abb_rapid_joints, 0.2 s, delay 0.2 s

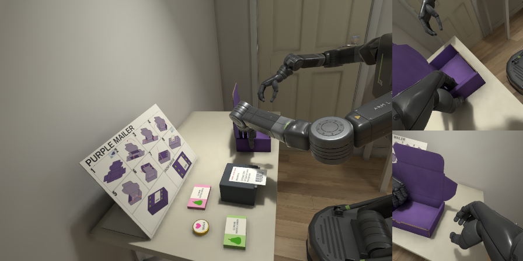R joints 59 63 -56 117 59 -55 61, 496 -194 949, 6 43 -90, 100 2 8, 26, tips 15 26 124, 21 67 125, 4 67 125, -12 68 121, -27 71 109. L joints 73 32 -72 72 103 -69 -58, 537 109 857, -1 0 -100, -1 100 0, 5, tips 16 -41 123, 21 -60 126, 4 -60 125, -12 -59 120, -28 -57 109. Torso joints 274. Base. Camera 409 942 1382, 37 -81 -45, -93 -34 -14
T_ROB_R: MoveAbsJ [59.0,62.7,-56.5,117.5,58.8,-54.6,60.9], vmax, fine, tool0;
T_ROB_R: g_MoveTo 26.0;
T_ROB_R: Set_thumb [15.0,26.3,124.0];
T_ROB_R: Set_index [21.3,67.3,125.0];
T_ROB_R: Set_middle [3.7,67.1,124.9];
T_ROB_R: Set_ring [-12.1,68.0,121.4];
T_ROB_R: Set_little [-27.2,70.5,108.8];
T_ROB_L: MoveAbsJ [72.7,32.2,-72.5,72.0,102.5,-68.8,-57.9], vmax, fine, tool0;
T_ROB_L: g_MoveTo 4.5;
T_ROB_L: Set_thumb [16.1,-40.7,122.8];
T_ROB_L: Set_index [20.7,-60.4,125.7];
T_ROB_L: Set_middle [4.0,-60.0,125.4];
T_ROB_L: Set_ring [-12.4,-59.4,120.5];
T_ROB_L: Set_little [-27.8,-56.6,109.0];
Set_torso [273.8];
Set_base [0.0,0.0,0.0];

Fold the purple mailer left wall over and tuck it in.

T_ROB_R: MoveAbsJ [63.1,53.1,-56.7,98.6,67.9,-52.3,44.8], vmax, fine, tool0;
T_ROB_R: Set_thumb [15.1,25.9,124.1];
T_ROB_R: Set_index [21.2,67.5,125.0];
T_ROB_R: Set_middle [3.7,67.1,125.0];
T_ROB_R: Set_little [-27.3,70.3,108.8];
T_ROB_L: MoveAbsJ [72.6,32.2,-72.5,71.9,102.5,-68.7,-57.9], vmax, fine, tool0;
T_ROB_L: g_MoveTo 5.4;
T_ROB_L: Set_thumb [16.1,-39.6,122.8];
T_ROB_L: Set_index [20.8,-61.5,125.7];
T_ROB_L: Set_middle [4.0,-61.0,125.4];
T_ROB_L: Set_ring [-12.4,-59.4,119.9];
T_ROB_L: Set_little [-27.9,-57.5,109.0];
Set_base [-0.1,0.0,0.0];
